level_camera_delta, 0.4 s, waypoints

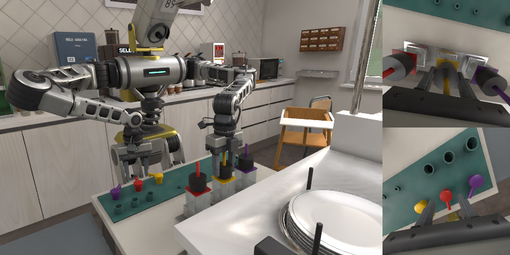R -204 409 757, 0 100 0, -93 0 -37, 54. L 94 350 668, 0 100 0, 82 0 57, 51. Base. Camera 1279, -1 30 95, 100 2 0

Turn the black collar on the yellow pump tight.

R500499500 L500500500500569500513 B500500500
